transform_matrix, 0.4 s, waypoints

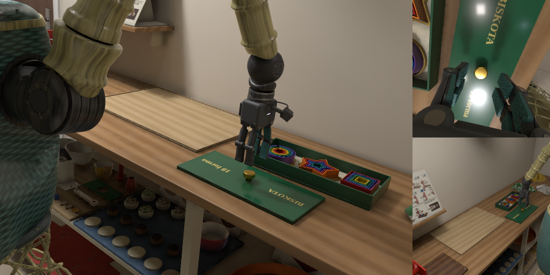R 433 -506 90, 0 0 -100, -97 23 0, 56. Base. Camera -545 -835 533, 84 40 -37, 46 -88 9
matrix: -0.227 -0.974 0.003 0.433 -0.974 0.227 0.004 -0.506 -0.005 -0.002 -1.000 0.090; gripper: 0.056
base: 0.000 0.000 0.000

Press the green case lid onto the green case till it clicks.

matrix: -0.228 -0.974 0.003 0.433 -0.974 0.228 0.004 -0.508 -0.005 -0.002 -1.000 0.044; gripper: 0.043
